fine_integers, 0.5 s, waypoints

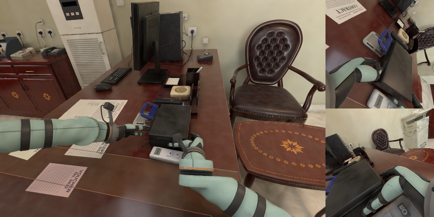R 678 82 27, 59 68 -43, 70 -70 -14, 81, tips 13 -10 103, 18 89 104, 3 90 105. L 662 199 61, 24 -94 -24, -68 -34 65, 0, tips 28 -66 80, 24 -92 102, 4 -34 54. Camera 272 24 437, 80 23 -55, 23 -97 -8
67753,8165,2734,-21510,-7853,-12627,8060,1268,-1042,10328,1778,8903,10426,342,8966,10527,66249,19948,6076,17980,-5508,7610,0,2795,-6576,7967,2416,-9223,10211,429,-3424,5418

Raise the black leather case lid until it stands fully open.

67866,8359,2639,-21420,-7809,-12686,7070,1268,58,10428,1779,7803,10526,342,7865,10527,66178,19793,5966,17995,-5505,7601,0,2801,-6570,8049,2414,-9221,10213,432,-3426,5408
